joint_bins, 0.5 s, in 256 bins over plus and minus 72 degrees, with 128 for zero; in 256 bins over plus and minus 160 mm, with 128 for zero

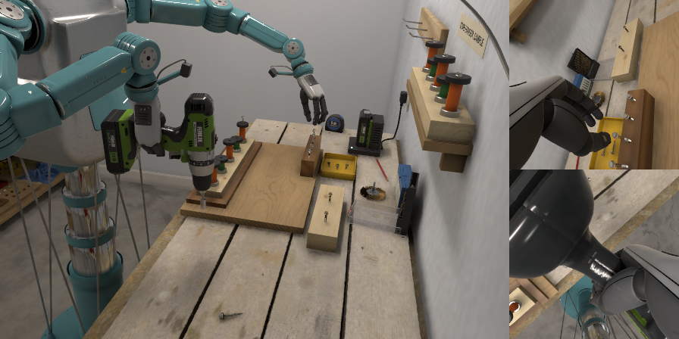R joints 55 57 -50 129 84 -99 148, 346 -182 257, -8 73 -68, 7 -67 -74, 0, tips 14 59 109, 21 44 88, 5 37 78. L joints 87 42 -108 55 128 -36 -53, 624 319 173, 11 4 -99, -71 70 -5, 21, tips 15 -29 124, 21 -65 125, 4 -65 125. Torso joints 446. Base. Camera 748 -1034 648, -20 88 -44, 97 24 3

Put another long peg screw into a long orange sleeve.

128 128 128 128 128 128 128 0 128 128 128 128 128 128 128 128 128 124 126 131 123 129 128 124 55 128 128 128 128 128 128 128 128 128 128 128 128 128
